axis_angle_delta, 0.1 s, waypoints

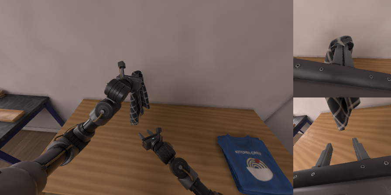R 517 73 1005, 69 60 -40, 58 -79 -19, 51. L 654 130 1333, 96 -14 -25, -15 -99 -1, 2. Base. Head 7 41. Camera 134 10 1649, 75 9 -66, 12 -99 0

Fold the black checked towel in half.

right position: 1.1 -1.0 0.1; rotation: -0.46 -0.75 -0.48 7.3
left position: 0.0 0.0 0.0; rotation: -0.11 0.99 0.12 0.4; gripper: 0.0
base: 0.0 0.0 0.0
head: 0.2 0.1
